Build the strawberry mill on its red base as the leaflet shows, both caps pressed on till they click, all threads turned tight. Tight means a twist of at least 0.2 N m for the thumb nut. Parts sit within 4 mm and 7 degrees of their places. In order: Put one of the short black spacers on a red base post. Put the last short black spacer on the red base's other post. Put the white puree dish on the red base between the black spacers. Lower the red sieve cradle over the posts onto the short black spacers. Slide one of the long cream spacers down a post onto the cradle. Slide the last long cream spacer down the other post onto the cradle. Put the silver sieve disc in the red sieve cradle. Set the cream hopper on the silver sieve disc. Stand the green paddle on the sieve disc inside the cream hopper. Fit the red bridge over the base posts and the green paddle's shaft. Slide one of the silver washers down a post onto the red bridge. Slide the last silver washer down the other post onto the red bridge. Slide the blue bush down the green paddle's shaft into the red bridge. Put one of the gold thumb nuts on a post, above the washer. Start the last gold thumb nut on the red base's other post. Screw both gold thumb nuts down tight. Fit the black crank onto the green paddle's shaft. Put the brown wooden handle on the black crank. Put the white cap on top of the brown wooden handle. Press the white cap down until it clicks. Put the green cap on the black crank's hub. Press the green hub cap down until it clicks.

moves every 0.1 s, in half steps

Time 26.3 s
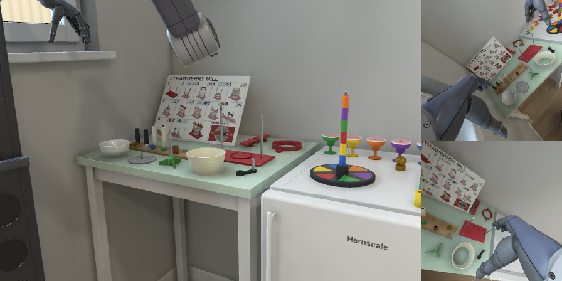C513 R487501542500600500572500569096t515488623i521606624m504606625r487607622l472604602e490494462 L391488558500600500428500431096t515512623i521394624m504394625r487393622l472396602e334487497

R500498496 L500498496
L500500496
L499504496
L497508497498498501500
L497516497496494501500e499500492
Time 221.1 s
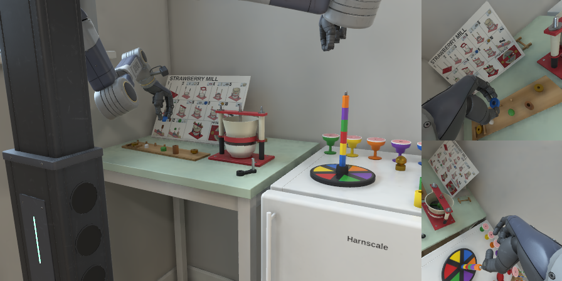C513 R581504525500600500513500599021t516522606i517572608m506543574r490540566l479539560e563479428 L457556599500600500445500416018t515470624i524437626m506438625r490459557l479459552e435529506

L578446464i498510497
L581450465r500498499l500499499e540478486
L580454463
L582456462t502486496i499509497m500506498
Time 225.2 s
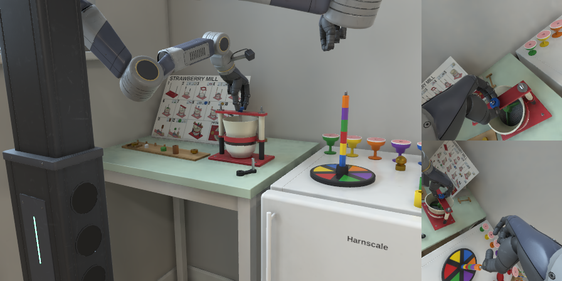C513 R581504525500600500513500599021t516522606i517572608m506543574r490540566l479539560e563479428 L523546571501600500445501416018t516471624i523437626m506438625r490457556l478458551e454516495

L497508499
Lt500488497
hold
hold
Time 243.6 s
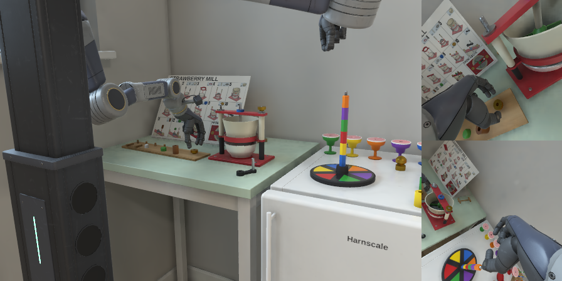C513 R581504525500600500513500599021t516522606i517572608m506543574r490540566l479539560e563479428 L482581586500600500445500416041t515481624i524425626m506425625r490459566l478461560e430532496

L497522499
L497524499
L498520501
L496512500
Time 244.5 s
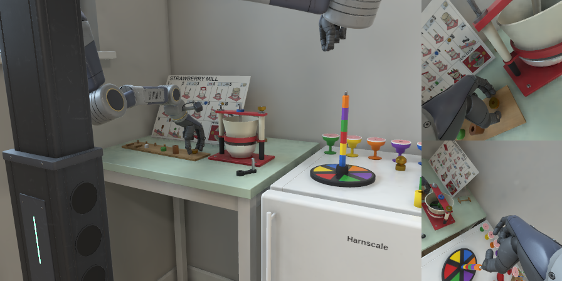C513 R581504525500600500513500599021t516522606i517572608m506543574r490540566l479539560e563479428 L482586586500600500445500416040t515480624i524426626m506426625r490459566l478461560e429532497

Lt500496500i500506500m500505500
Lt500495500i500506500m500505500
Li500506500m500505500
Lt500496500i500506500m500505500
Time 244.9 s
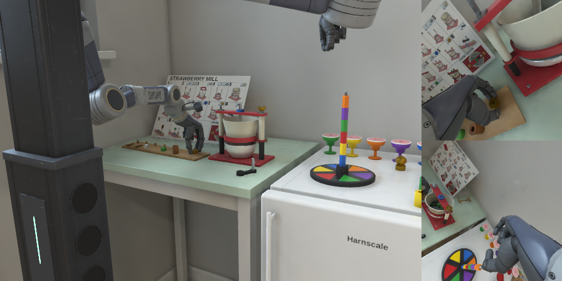C513 R581504525500600500513500599021t516522606i517572608m506543574r490540566l479539560e563479428 L482586586500600500445500416025t515474624i524435626m506433625r490459566l478461560e429532497

Lt500496500i500506500m500505500
Lt500495500i500506500m500505500
Lt500499500i500502500m500501500
Lt501491497i499504498m500503498r500500499l501500499
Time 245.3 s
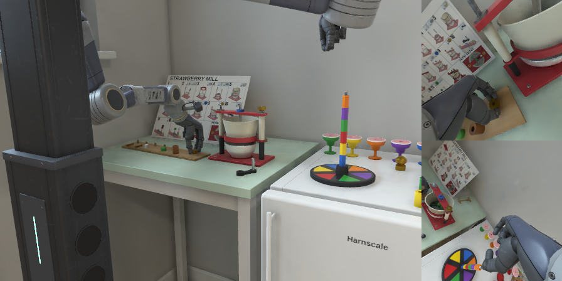C513 R581504525500600500513500599021t516522606i517572608m506543574r490540566l479539560e563479428 L482586586500600500445500416022t515474625i524439626m507436626r490459566l478461560e429532497

Lt501482495i498508497m499507497r500500497l501500497
Lt502477493i498510496m499510496
Lt502479493i498511496r500500497l501500497
L497488499t503479493i498512496m500511496r500500497l500500498
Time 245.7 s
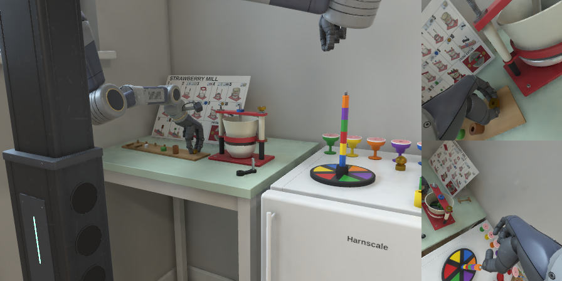C513 R581504526500600500513500599021t516522606i517572608m506543574r490540566l479539560e563479428 L482586586500600500445500416019t515471624i524439625m506437625r490460562l479461556e429532497

L497476499l500500498
L498458501r500500497l500500498e518494497
L500442500
L502422499t502479493r500499497l500499498
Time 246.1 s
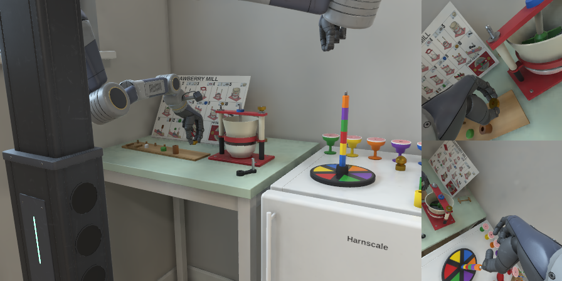C513 R581504525500600500513500599021t516522606i517572608m506543574r490540566l479539560e563479428 L482577586500600500445500416019t515471624i524439626m506437625r490460560l479460554e431531496

L506408498
L512402497
L522402495r500499498l500499498
L530406494e563464506
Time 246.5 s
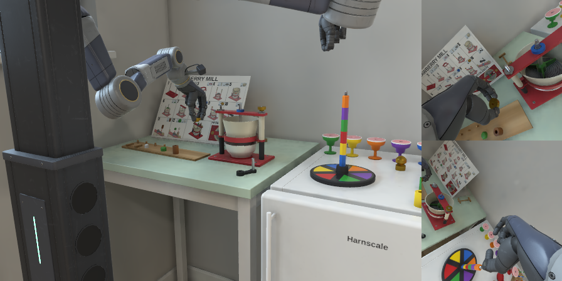C513 R581504525500600500513500599021t516522606i517572608m506543574r490540566l479539560e563479428 L487554585500600500445500416019t515471624i524439625m506437625r490458557l478459552e439528497

L539408490
L549412488r499499499
L554418489
L557428487
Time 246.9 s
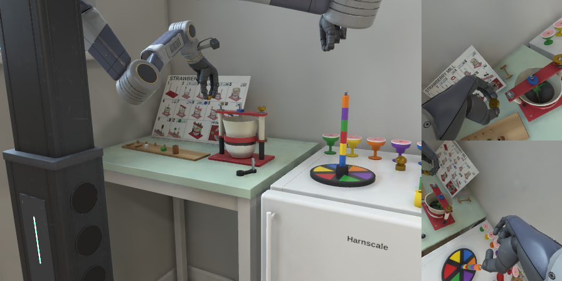C513 R581504525500600500513500599021t516522606i517572608m506543574r490540566l479539560e563479428 L499535583500600500445500416019t515471624i524439625m506437625r490457556l478459551e452519498

L557442487
L542480491
L524518495
L507528497
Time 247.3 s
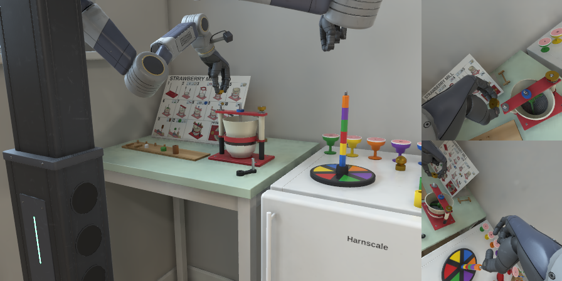C513 R581504525500600500513500599021t516522606i517572608m506543574r490540566l479539560e563479428 L507533581500600500445500416019t515471624i524439626m506437625r490457556l478459551e457514499

L499520498
hold
L497502499
hold
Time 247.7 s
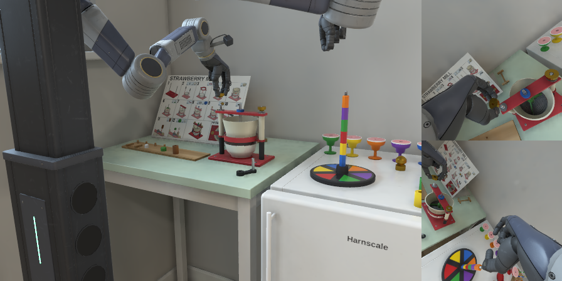C513 R581504525500600500513500599021t516522606i517572608m506543574r490540566l479539560e563479428 L507535581500600500445500416019t515471624i524439625m506437625r490457556l478459551e456515499

hold
hold
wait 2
L497510497
L497522497e494506492
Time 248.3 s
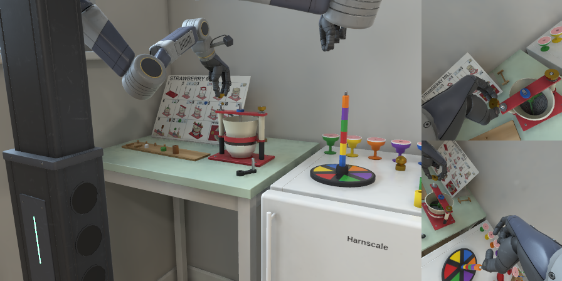C513 R581504526500600500513500599021t516522606i517572608m506543574r490540566l479539560e563479428 L507535581500600500445500416019t515471624i524439625m506437625r490457556l478459551e455516499

L497526497
L497522499
L497518499
L497516499
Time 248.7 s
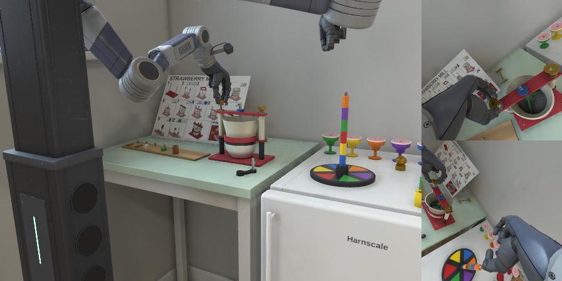C513 R581504525500600500513500599021t516522606i517572608m506543574r490540566l479539560e563479428 L507541581500600500445500416019t515471624i524439626m506437625r490457556l478459551e454517498

L497518497
L497516497
hold
Lt504480494m500511495
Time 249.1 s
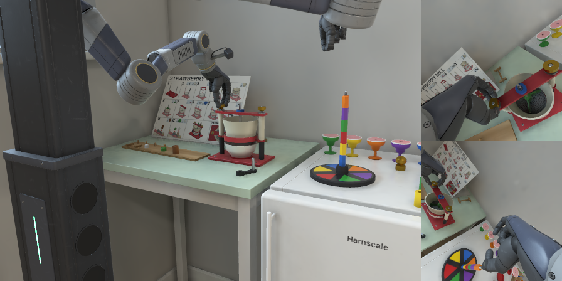C513 R581504526500600500513500599021t516522606i517572608m506543574r490540566l479539560e563479428 L507545581500600500445500416018t515471624i524439626m506437625r490457556l478459551e452518497

L497500497
hold
L497500497
Rt501498504i499503506m500500504
Rt501490514i501514515m499505522
Rt501478517i501526516m498527543
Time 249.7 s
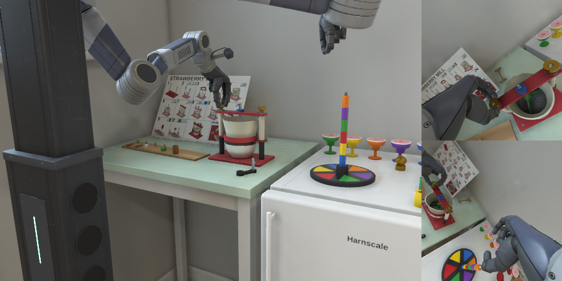C513 R581504526500600500513500599033t517515616i517583620m506545589r490540566l479539560e563479428 L507545581500600500445500416019t515471624i524439626m507437625r490457556l478459551e452518497

Rt500471512i506526509m499552544
Rt500477503i506517501m500555526
Rt498488499i505507499m502534506
Rm502517500
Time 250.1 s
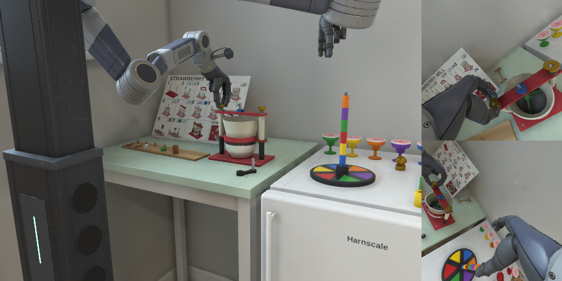C513 R581504526500600500513500599096t516489623i523605624m505601625r490540566l479539560e563479428 L507545581500600500445500416019t515471624i524439626m507437625r490457556l478459551e452518497

Rt498498500i501501500
hold
Rt500502501i500498501m500499500
R493488503500492500500t500513502i500486502m500490500
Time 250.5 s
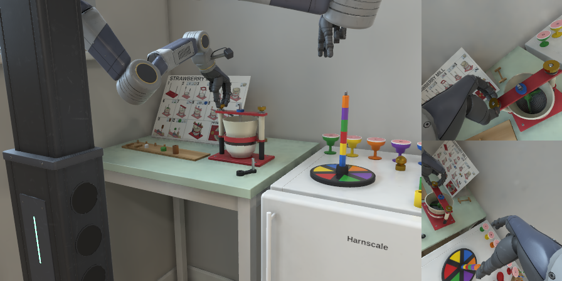C513 R581504526500600500512500599096t515489624i523605625m507605625r490540566l479539560e563479428 L507545581500600500445500416019t515471624i524439626m507437625r490457556l478459551e452518497

R484470509500482500500t500513501i500485501m500488500
R473474518500474500500t500512500i500488500m500488500e509482527
R459494528500468500500t500510500i500491500m500488500
R451512538500464500500t500512500i500489500m500488500
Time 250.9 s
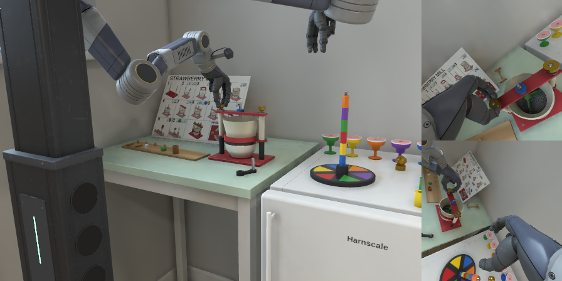C513 R574501531500600500490500600067t515506625i523587626m506589625r490540566l479539560e564476433 L507545581500600500445500416019t515471624i524439626m507437625r490457556l478459551e452518497

R447524539500464500500t500514500i500489500m500488500
R445532540500464500500t500511500i500490500m500488500
R442536543500464500500t500508500i500495500m500495500e499514550
R442538543500464500500t500502500i500495500m500495500e497512551
